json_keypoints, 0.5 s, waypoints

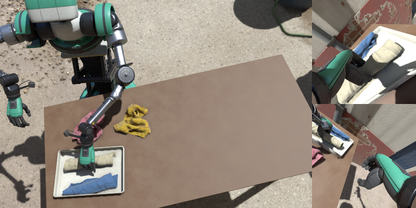R 503 -228 995, 14 0 -99, 99 1 14, 40, tips 15 19 124, 21 74 125, 4 74 125, -13 74 122, -28 77 109. L 711 53 835, 14 -2 -99, -98 13 -14, 26, tips 19 -15 125, 20 -58 126, 3 -54 127, -12 -52 122, -28 -89 109. Base. Camera 1007 488 2154, -42 -5 -91, 4 100 -7
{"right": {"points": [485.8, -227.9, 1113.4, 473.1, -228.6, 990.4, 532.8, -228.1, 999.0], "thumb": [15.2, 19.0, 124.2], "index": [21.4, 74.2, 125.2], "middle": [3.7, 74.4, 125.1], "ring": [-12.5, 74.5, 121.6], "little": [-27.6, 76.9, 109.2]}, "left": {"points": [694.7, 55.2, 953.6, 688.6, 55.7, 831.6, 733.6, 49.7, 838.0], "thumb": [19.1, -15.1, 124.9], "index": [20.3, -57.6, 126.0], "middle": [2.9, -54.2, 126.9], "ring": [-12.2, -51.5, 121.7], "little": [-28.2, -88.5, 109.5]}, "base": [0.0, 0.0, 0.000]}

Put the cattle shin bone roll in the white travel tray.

{"right": {"points": [485.6, -227.8, 1113.5, 473.2, -228.5, 990.4, 532.3, -228.0, 999.0], "thumb": [14.8, 18.9, 124.1], "index": [21.4, 74.3, 125.1], "middle": [3.7, 74.6, 125.0], "ring": [-12.5, 74.6, 121.4], "little": [-27.6, 77.1, 109.1]}, "left": {"points": [693.4, 55.8, 951.2, 694.3, 55.1, 830.2, 724.9, 51.0, 834.4], "thumb": [16.8, -43.2, 118.8], "index": [20.1, -43.7, 121.0], "middle": [4.3, -44.2, 121.9], "ring": [-12.4, -49.0, 121.3], "little": [-28.0, -90.0, 108.6]}, "base": [-0.1, 0.2, 0.000]}
